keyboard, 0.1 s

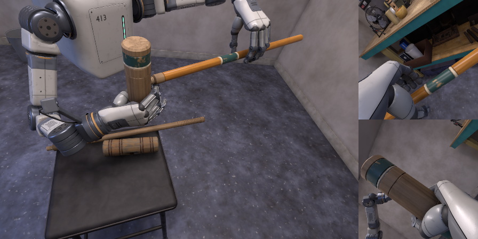R -39 280 370, 41 -27 87, 87 -17 -46, 3, tips 16 37 120, 21 63 123, 4 47 123, -13 55 121, -28 85 110. L 208 245 498, 8 99 -10, -50 13 86, 42, tips 15 -18 124, 22 -75 125, 4 -74 125, -13 -74 121, -28 -75 109. Camera 1245, 9 73 68, 99 -12 0

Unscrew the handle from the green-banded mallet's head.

R> x3 L> a1 w1 k4 l2 x1
